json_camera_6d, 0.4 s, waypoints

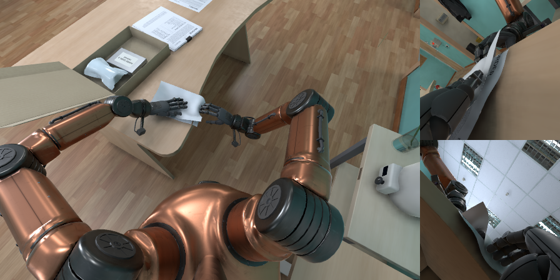R -21 -98 821, -91 -6 40, -33 -49 -81, 66, tips 12 0 104, 17 78 105, 3 78 105, -10 79 102. L -166 -91 802, 17 34 93, -85 53 -4, 25, tips 46 -87 62, 23 -120 81, 4 -130 84, -16 -122 79. Camera 1401, 0 -44 -90
{"right": {"position": [-0.021, -0.098, 0.821], "rotation": [-0.245, 0.870, -0.428, -0.326, -0.490, -0.809], "gripper": 0.066, "thumb": [0.012, 0.000, 0.104], "index": [0.017, 0.078, 0.105], "middle": [0.003, 0.078, 0.105], "ring": [-0.010, 0.079, 0.102]}, "left": {"position": [-0.166, -0.091, 0.802], "rotation": [0.501, 0.781, -0.374, -0.849, 0.527, -0.038], "gripper": 0.025, "thumb": [0.046, -0.087, 0.062], "index": [0.023, -0.120, 0.081], "middle": [0.004, -0.130, 0.084], "ring": [-0.016, -0.122, 0.079]}}

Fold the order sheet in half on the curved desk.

{"right": {"position": [-0.024, -0.103, 0.813], "rotation": [-0.245, 0.870, -0.429, -0.327, -0.490, -0.808], "gripper": 0.065, "thumb": [0.012, 0.000, 0.104], "index": [0.017, 0.078, 0.106], "middle": [0.004, 0.078, 0.105], "ring": [-0.010, 0.079, 0.102]}, "left": {"position": [-0.167, -0.088, 0.806], "rotation": [0.502, 0.777, -0.379, -0.853, 0.518, -0.067], "gripper": 0.010, "thumb": [0.046, -0.087, 0.062], "index": [0.023, -0.120, 0.082], "middle": [0.002, -0.120, 0.094], "ring": [-0.015, -0.121, 0.082]}}
